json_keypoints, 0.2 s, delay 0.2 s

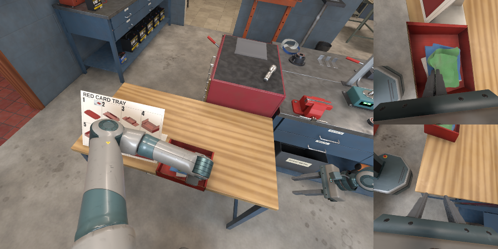R 588 -276 911, 9 44 -89, 99 3 11, 52. L 534 205 843, 33 18 -93, 94 0 33, 3. Base. Camera 167 178 1650, 62 12 -78, 29 -95 8
{"right": {"points": [577.0, -329.1, 1018.3, 551.7, -277.3, 907.1, 623.5, -274.9, 915.3]}, "left": {"points": [494.9, 183.4, 954.2, 544.7, 205.5, 846.7, 523.2, 205.5, 839.2]}, "base": [0.0, 0.0, 0.000]}

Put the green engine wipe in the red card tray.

{"right": {"points": [577.1, -329.2, 1018.2, 551.8, -277.4, 907.0, 623.5, -274.9, 915.3]}, "left": {"points": [488.9, 182.9, 946.6, 542.6, 205.0, 840.9, 519.7, 205.0, 832.1]}, "base": [-0.1, 0.0, 0.000]}
